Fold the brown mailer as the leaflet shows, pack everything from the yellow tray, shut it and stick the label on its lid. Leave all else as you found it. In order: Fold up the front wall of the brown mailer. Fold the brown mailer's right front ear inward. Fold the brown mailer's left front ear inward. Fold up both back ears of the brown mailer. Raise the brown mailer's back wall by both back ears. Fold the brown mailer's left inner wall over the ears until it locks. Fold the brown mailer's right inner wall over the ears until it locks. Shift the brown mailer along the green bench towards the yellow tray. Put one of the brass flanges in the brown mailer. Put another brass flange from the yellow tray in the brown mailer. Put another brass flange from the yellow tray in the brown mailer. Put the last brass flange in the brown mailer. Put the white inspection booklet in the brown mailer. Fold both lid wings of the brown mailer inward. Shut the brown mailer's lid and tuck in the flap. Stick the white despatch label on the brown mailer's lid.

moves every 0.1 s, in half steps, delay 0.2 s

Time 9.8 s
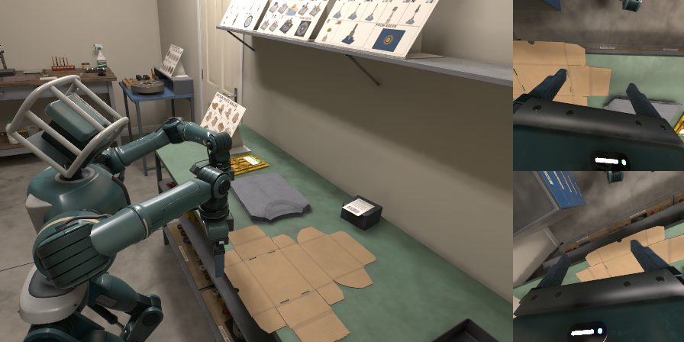C527 R477639409500600500470500595110e430587350 L473647485500600501470499595110e426604542

hold
R500494500 L500494500
R500480500e500482500 L500480500e500482500
R500466500e500464500 L500466500e500466500
R500462500e500458500 L500462500e500458502
R500470500e500468500 L500472500e500468502
R500484500e500482498 L500484500e500482500
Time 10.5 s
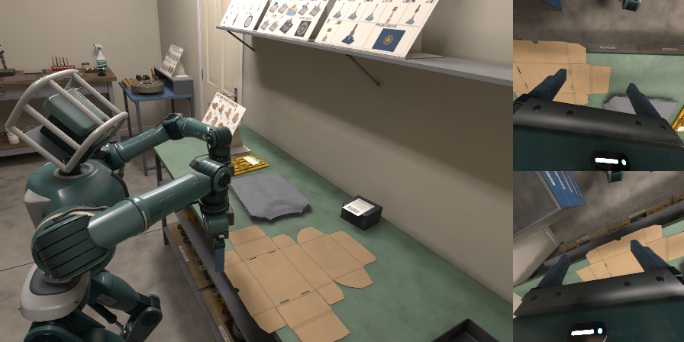C527 R477634409500600500470500595110e430583350 L473642485500600501470499595110e426600542

hold
hold
hold
hold
hold
R500500502502502500500
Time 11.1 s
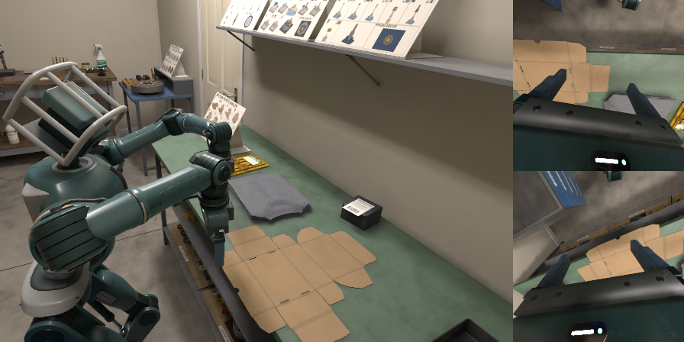C527 R477631409500600500470500595110e430579350 L473639485500600501470499595110e426596542

R497502506508506501500
R497502510516512502500e490508487
R496502514524520503500e484510482
R495500520531526506500e481514477
R495498526537530509500e479520473
R496494532545536512500e478528469
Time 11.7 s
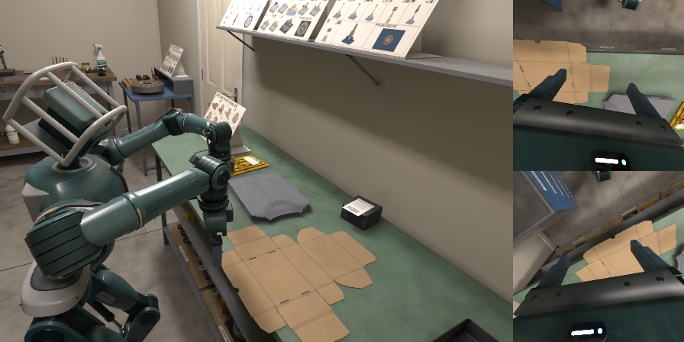C527 R476631411499599514482486597110e427581346 L473639485500600501470499595110e426596542

R499486538552542515500e476534465
R503476541558546520500e476540465
R508466545565550527500e477546463
R516454545572554534500e479556463
R525442540577554541500e482562465
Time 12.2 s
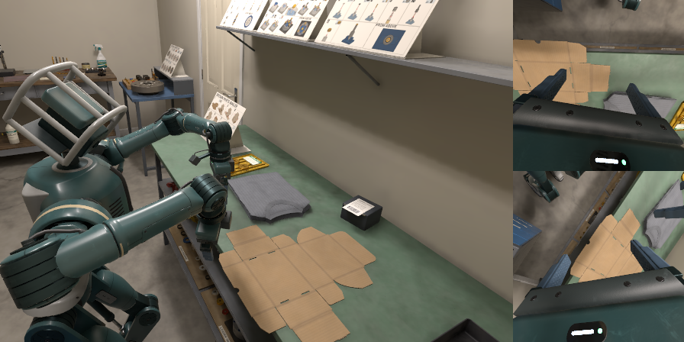C527 R476628420499585553517447583110e422588339 L473639485500600501470499595110e426596542

R532432535580554549500e488570470
R543428526583554560500e495574475
R553430513585548570500e505580480
R560438504588544580500e512582487
R568456501587538590500e521584495
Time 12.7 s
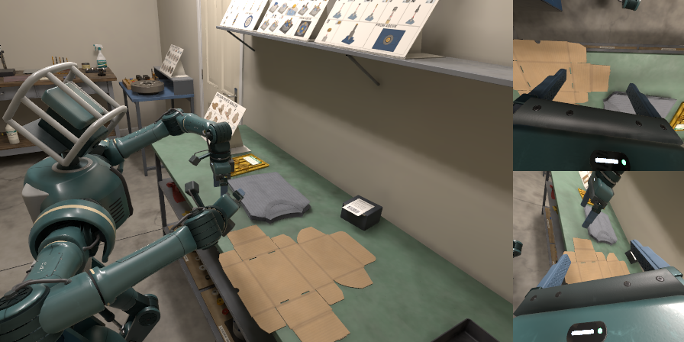C527 R485610430517524596577436502110e418610330 L473639485500600501470499595110e426596542

R572478506584530598500e532582504
R573502512579524605500e543576514
R567528527572516611500e551564523
R558552546564510613500
R544574562551506614500
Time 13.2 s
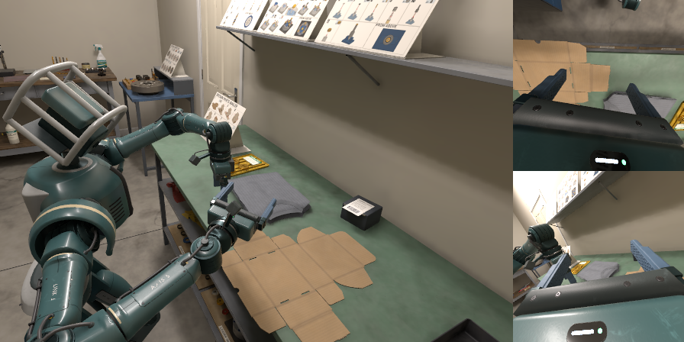C527 R502603431545481587588525460110e425627331 L473639485500600501470499595110e426596542

R525588572538504610500
R506596575522504604500
R488598575509504600500e559498544
R471598569500504593500e555482544
R454596554489506585500e549472541
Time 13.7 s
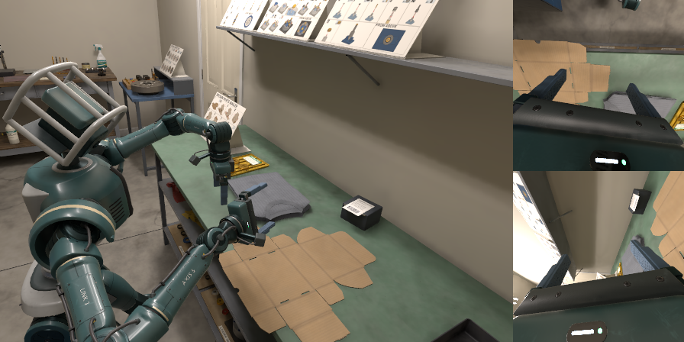C527 R511623447563503578514598484110e441638341 L473639485500600501470499595110e426596542

R444594541479506578500e543470538
R434586527472508573500e541466540
R430578513467510564500e537460539
R428570496462510557500e533456537
R430558483459512549500e527454536 Le500504500
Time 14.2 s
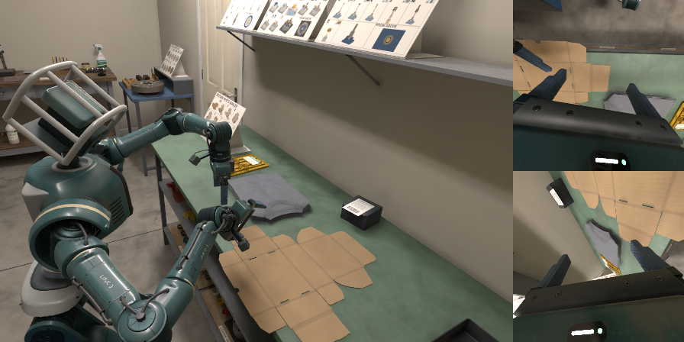C527 R499648461544556570440576477110e454631352 L473639485500600501470499595110e426596542

R433546471458512543500e522454533
R439536462457512537500e518452533
R447526457460514529500e512458528
R454516455463514523500e509464523
R461510456465510520500e507464523
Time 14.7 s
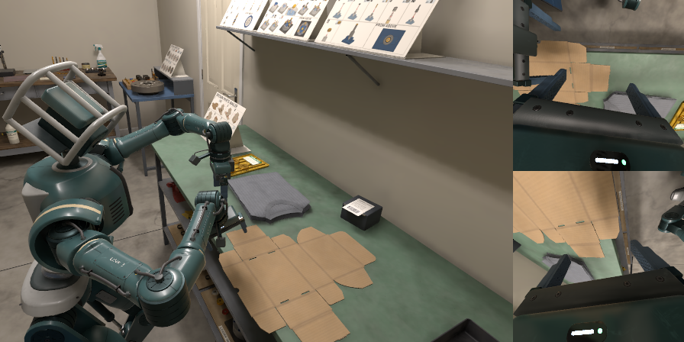C527 R480663456517591538411531466110e461619361 L473639485500600501470499595110e426596542

R467504459468510516500e505466521
R474500466474508513500e504474519
R482498471479506509500e502482512
R487498480485506506500e501484508
R491500489492504503500
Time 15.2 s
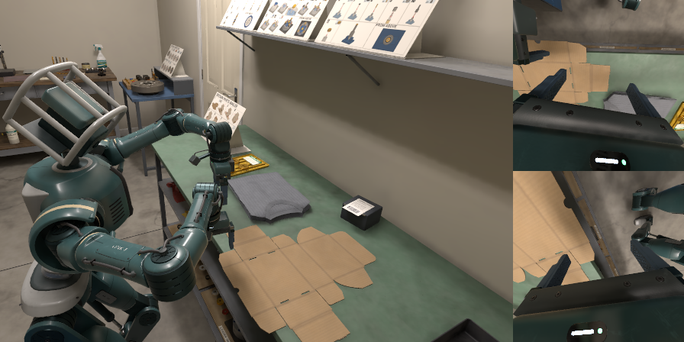C527 R470666445503600507405505471110e462610366 L473639485500600501470499595110e426596542

R497500496
R500500498
hold
hold
hold
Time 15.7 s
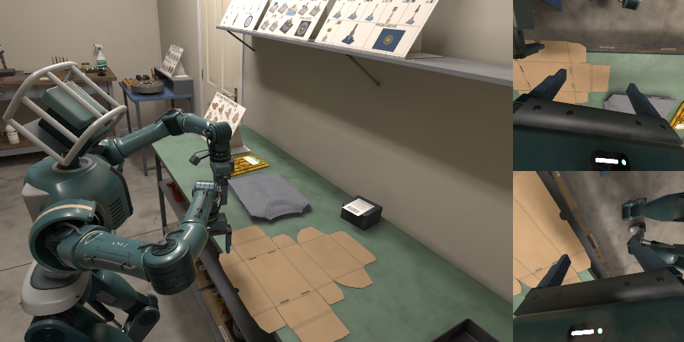C527 R468666442500600500404500473110e462607367 L473639485500600501470499595110e426596542

B501497501
B505492502
B509485503
B512478505
B515473506
B517469507
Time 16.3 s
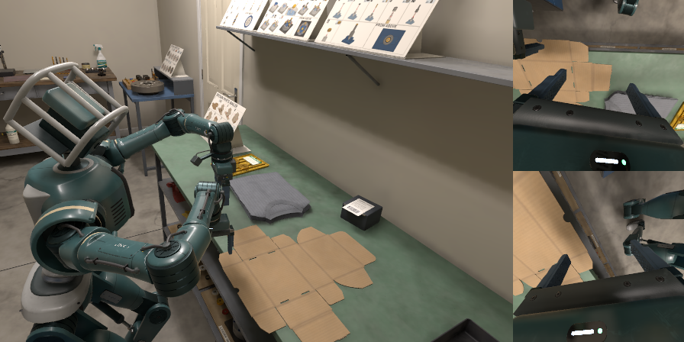C527 R471665440500600500404500472110e465607365 L475639483500600501470499595110e428596540

B518467508
B519466508
B519467508
B517469507
B515472506
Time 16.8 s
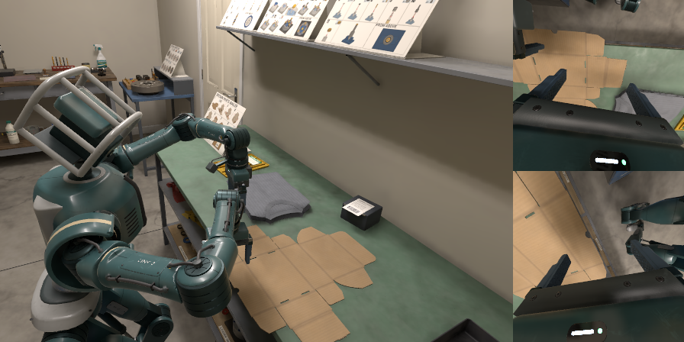C527 R485666430500600500405500470110e482607355 L488639473500600501467499594110e440596528

B513478505
B509484504
B505490503
hold
hold
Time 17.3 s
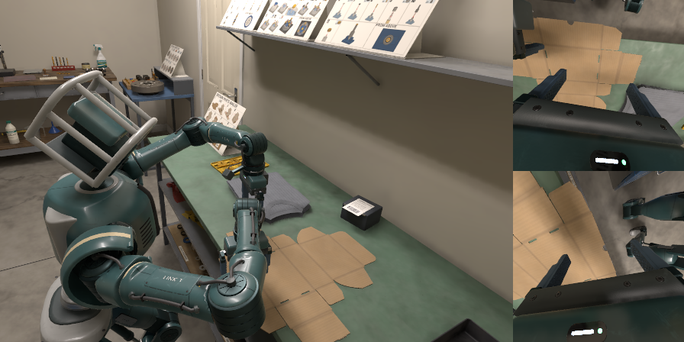C527 R497666422500600500405500468110e495607347 L500639465499600501465499594110e450596519

hold
hold
hold
R490514511503496494460 L515524494490498497460
R481528522506492489460 L530546488481496491460
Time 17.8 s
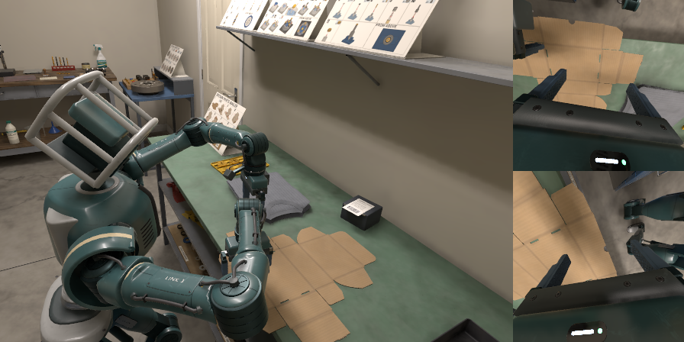C527 R498666421500600500405500468110e496607346 L500639464500600501465499594110e450596519

R478534527506490485460 L536556487477496489460
R480532528506490485460 L536554485477496489460
R478532525508490485460 L536554485477494489460
R478532525508490487468 L536552485477494489460
R478532525508490487500 L536552485479496489460
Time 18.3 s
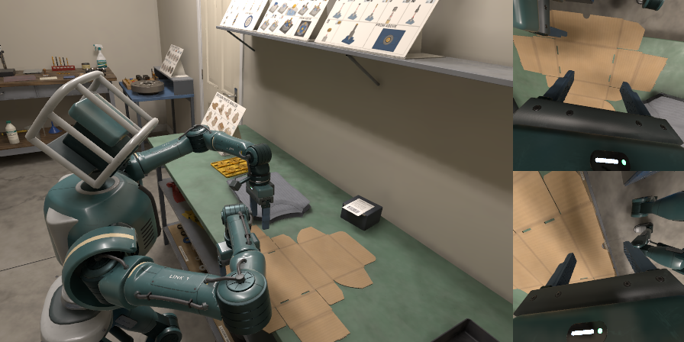C527 R494672426510599504408511462082e498609350 L507650461507599485463516591080e451605523

R480532526506492485500 L536552485479496489460
R483526522506492487500 L536554485477496489460
R487518518505494491500 L536554487477496489460
R493510509 L536552487477494489465
R498504502 L536550487477494489500
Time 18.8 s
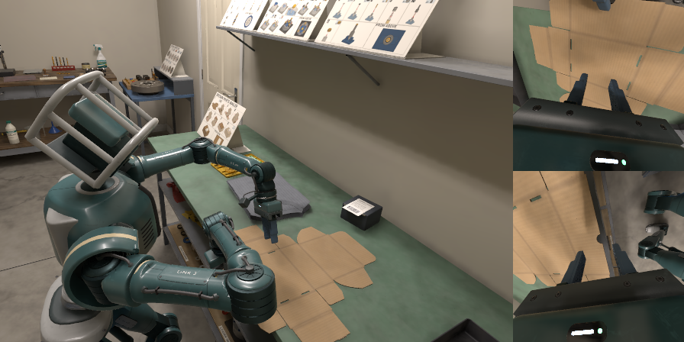C527 R488681433523596512415526455050e502613359 L518666456518592464462540583030e452622526

L536552487477496489500
L536550487477496489500
L530542488481496491500
L523532491487496494500
L513518496493498495500
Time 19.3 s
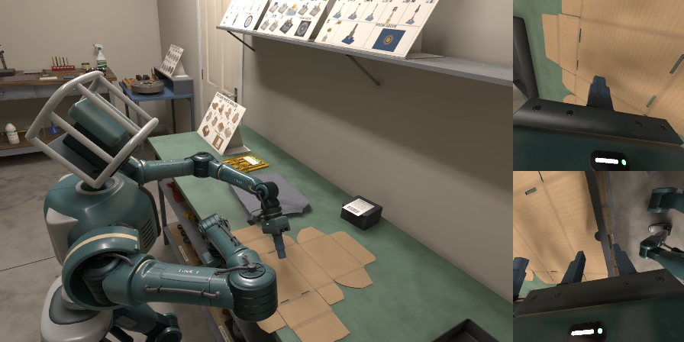C527 R488682434524596513415528455050e502613359 L527679453527581448463558572000e451633526

hold
hold
hold
L500524500
L500546500
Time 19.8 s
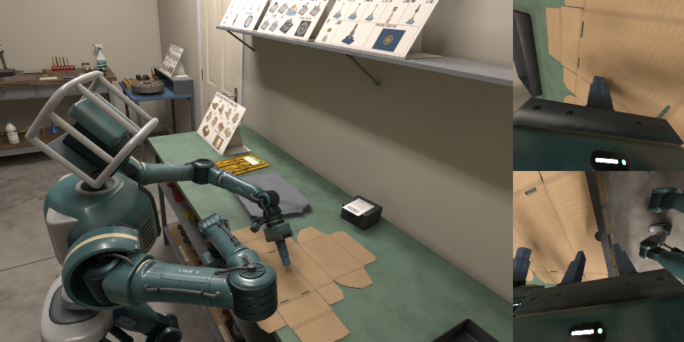C527 R488682434524596513415528455050e502613359 L530683452531577444464564568000e451639526

L498544498
L496528501
L478516515
L457518533e470502542
L454520544e465498548
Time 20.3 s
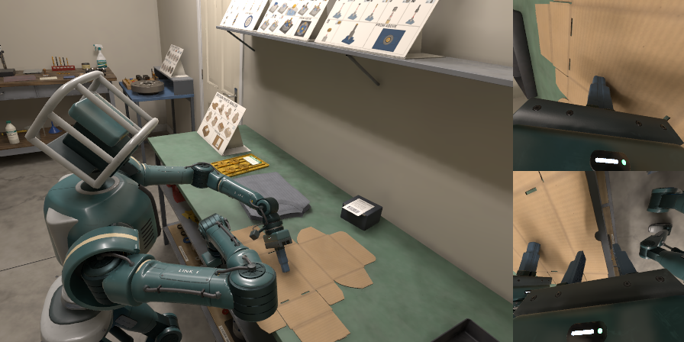C527 R488682434524596513415528455050e502613359 L529690452531576443464565567000e450642525

Re500494500 L464520544
L478520531
hold
L495520509
hold
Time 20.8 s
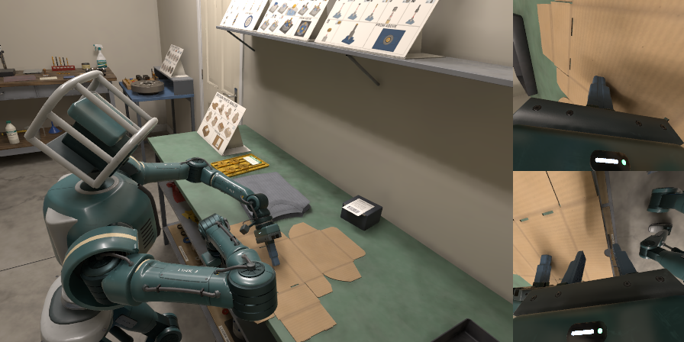C527 R488682434524596513415528455050e502612359 L522690459532575442465566566000e443642535

R502504502
R505520505503500496500
R509538507505502491500
R507546507506502489500
R507544507505500491500
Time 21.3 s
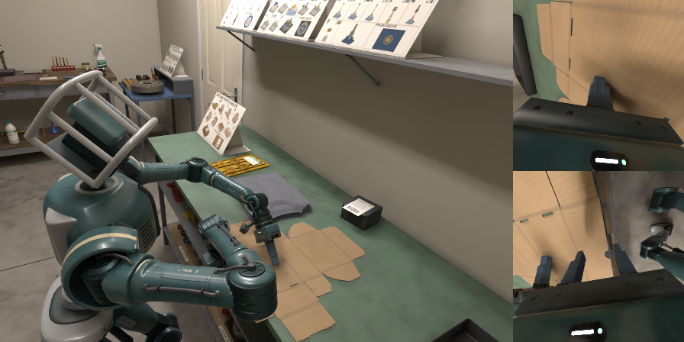C527 R488684434526596514416529455050e502613360 L522690459532575442465566566000e443642535

R513524508503500494500
R519502511503500494500
R517474508505500491500
R513454506508500487500e495470491
R524442503506500489500
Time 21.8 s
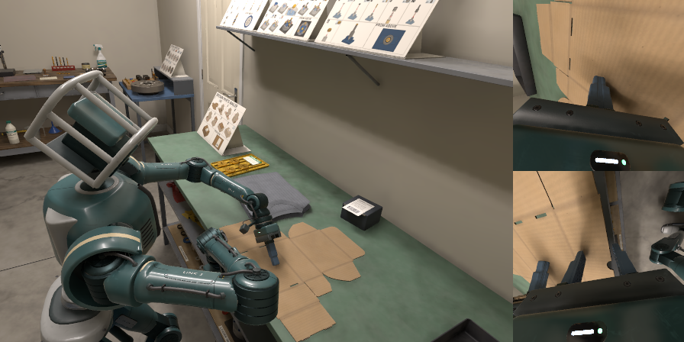C527 R491691436533593517418537457050e503619362 L522690459532575442465566566000e443642535

R540436505503500492500
R559444510503500494500
R569456515503500494500
R572470518
R572484522500502498494
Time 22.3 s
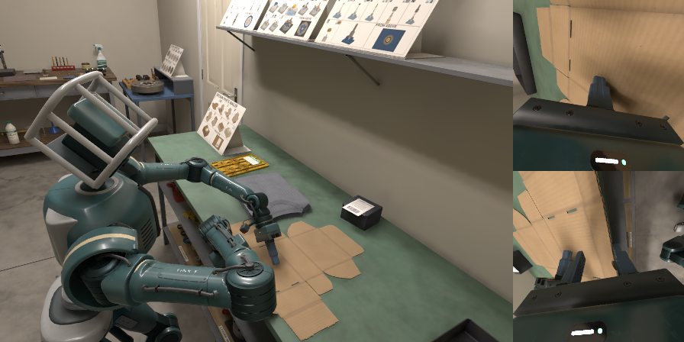C527 R500676438540589522422546458051e500610357 L522690460533575443465566567000e443642535

R565502525
R559518526500500498493
R547532522e507512521
R538538517
R523528511
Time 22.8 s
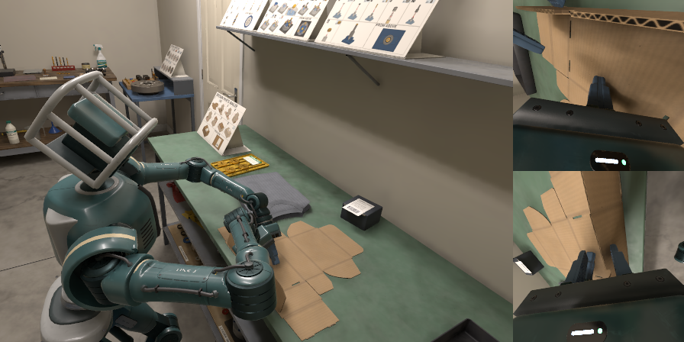C527 R516676444541588522422547459040e502612360 L522690460533575443465566567000e443642535

R506510501
R483480490497500504500
R463452477495502507486
R447442461496508516500
R442448448497518522500
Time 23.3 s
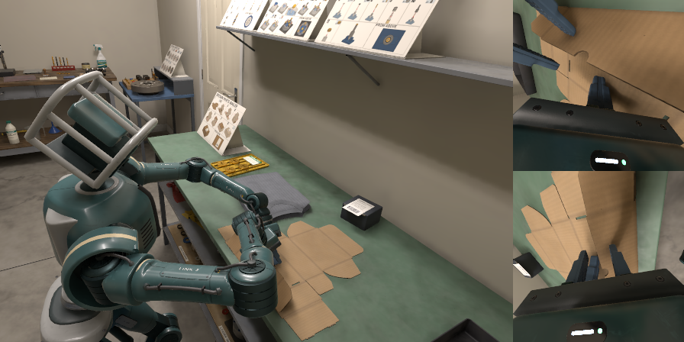C527 R518677445540589522421546458040e502612360 L522690460532575443465566567000e443642535

R450466437501534522500e480480451
R461486428508550519500e476490438
R468498423514560518500
R475502428514558516500
R486502454509536511500
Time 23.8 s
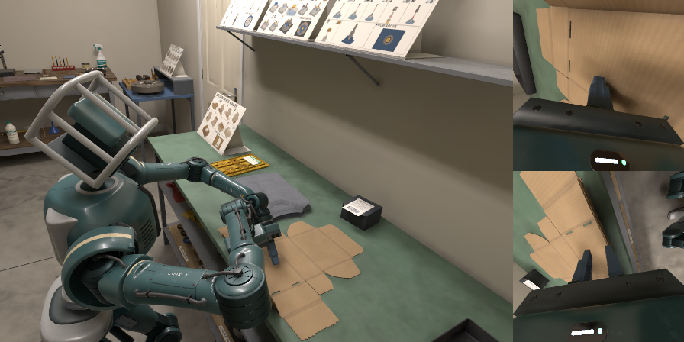C527 R504666430530594515407532480025e497606348 L522690460532575443465566567000e443642535

R494502483
R500500500500502502500
hold
hold
hold
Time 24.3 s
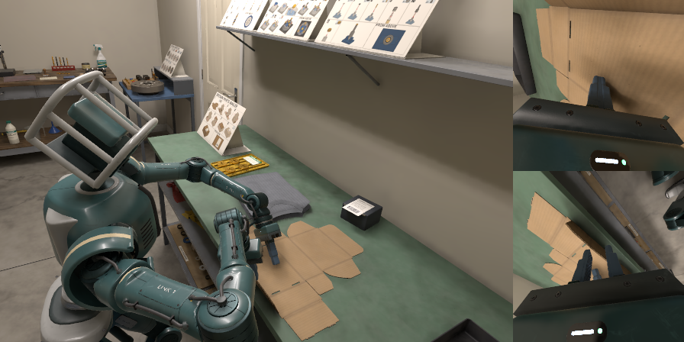C527 R501666420526596514403525509025e492609338 L522690460532575443465566567000e443642535

hold
hold
hold
R502502502
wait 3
R510520483505528505475
R520538468513554512500
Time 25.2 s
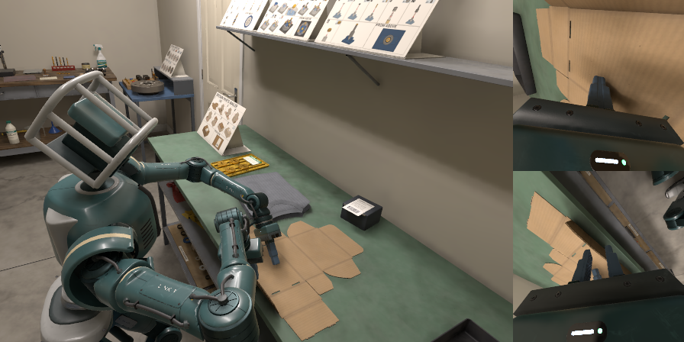C527 R501666421526596514403525508025e492609339 L522690460532575443465566567000e443642535

R525546463516564514500
R527546467515566512500
R527552479515568512500e494522487
R528558490515566510500e501522496
R526560499515560508500e505524505
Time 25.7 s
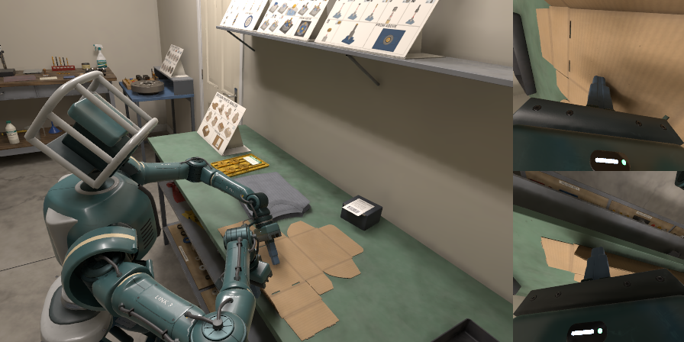C527 R507678413523597513422510562000e489616332 L522690460532575443465566567000e443642535

R527556508515552508500e509522509
R543532514515532510500
R560508518515510510500
R559494526515500508500
R546486536515500508500
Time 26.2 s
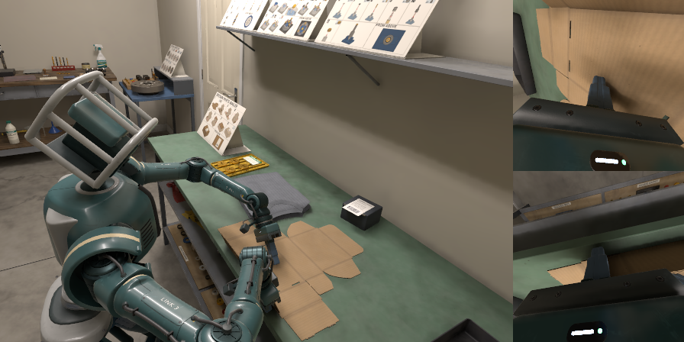C527 R516689414520597516450496587000e491620333 L522690460532575443465566567000e443642535

R530480550
R516478561
R498482560
R482486556496500497500e523484552
R470496546491500495500e521482551
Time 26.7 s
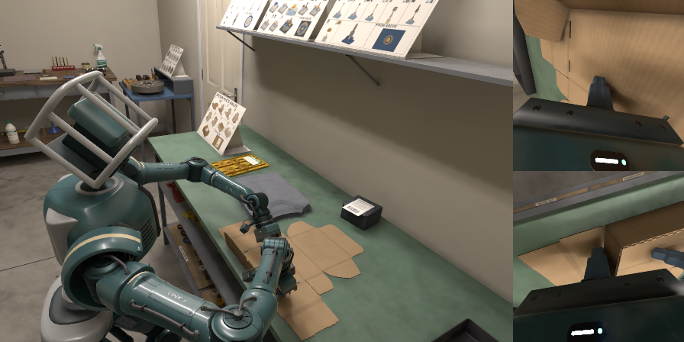C527 R524684428516596524451487586000e497620343 L522690460532575443465566567000e443642535

R460506539487500492500e519486551
R454512526487500492500e515488542
R456512512489500492500
R473508504493500495500
R492498501
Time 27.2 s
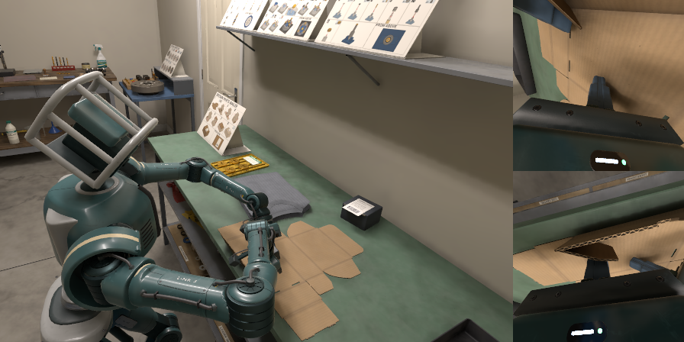C527 R514685436522597514450499587000e501616355 L522690460532575443465566567000e443642535

R513458490
R527420481
R528414486503498506500
R526430499506498515500
R528468534514496532500
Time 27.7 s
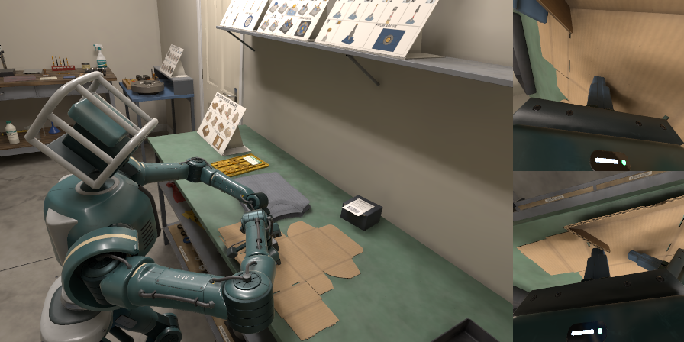C527 R516674434522597513450500587000e500613353 L522690460532575443465566567000e443642535

R532504565520494545500
R532538577522494545500
R527558572523496541500e520552561
R515580554518498529500
R507592535514500516500
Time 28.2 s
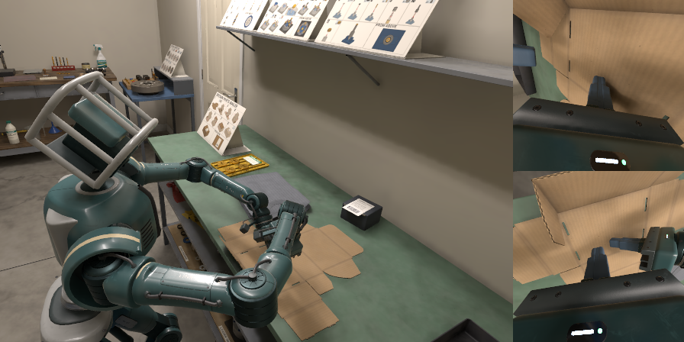C527 R524674448485594531452466581000e503620363 L522690460532575443465566567000e443642535

R502564516
R501524506
hold
R500502500
hold
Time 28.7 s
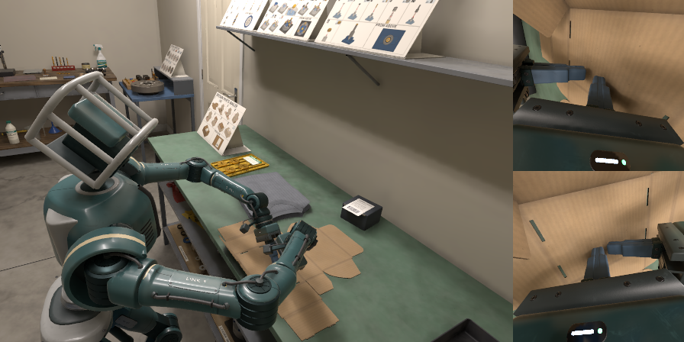C527 R525686453479591537455458579000e504628366 L522690460532575443465566567000e443642535

hold
R502524500 L500504500501498504500
R502544500 L500486502505494507500
R500534500 L484456516517496512500
L459430533528498516500
L432432539534500521500
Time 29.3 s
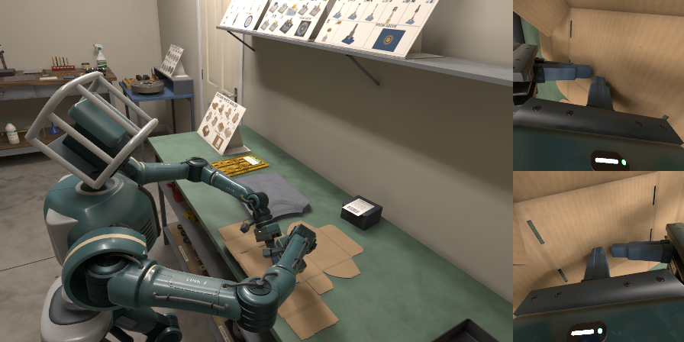C527 R525689453479590537455457578000e504630366 L521688460531578446461563568000e444637535

L413444533534500521500
L402452525532500520500
L396458520532500518500
L393472516535498513500e483436508
L394492510538498505500
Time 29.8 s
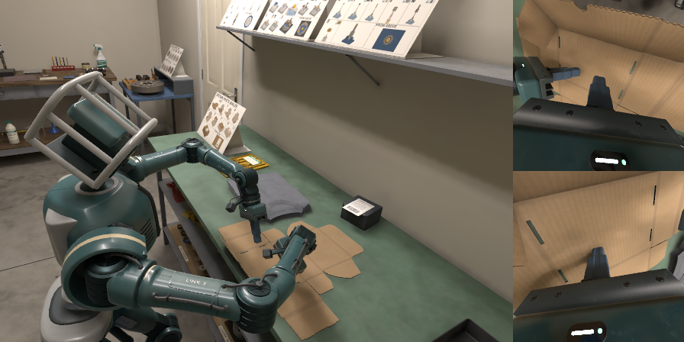C527 R525689453479590537455457578000e504630366 L500672469517594471453534582000e440619541

L398514505541498497500
L409534502540496491500
L438556508532496490500
L472572514521498493500
L502582518510500497500
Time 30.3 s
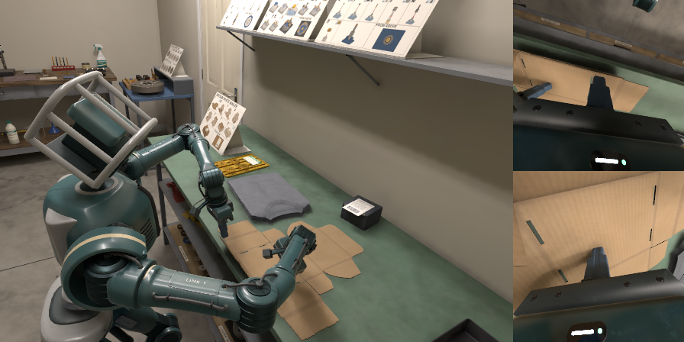C527 R525689453479590537455457578000e504630366 L475672471519598503450507587000e439609539

L528586530
L555562544495498495500
L558522550487500492500
L561498542483500490500e456504541
L567492527483498490500
